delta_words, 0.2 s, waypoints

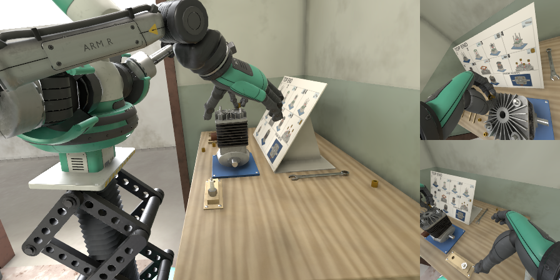R 51 97 472, -8 82 57, 99 0 14, 96, tips 15 -17 120, 21 111 121, 4 111 122, -13 112 119, -28 109 99. L 85 136 804, 1 100 0, -83 0 -55, 8, tips 15 -36 124, 23 -59 125, 6 -59 126, -10 -40 66, -21 -39 59. Base. Camera 347, -3 30 95, 100 9 0

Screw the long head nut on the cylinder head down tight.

R left 1 up 1 away 2 tipaway 0t500500500i500501499m500499501l500500501 L left 2 away 1 cw 24 close 8t503476489i498511495m499513493r500500497l501499497 B500500500
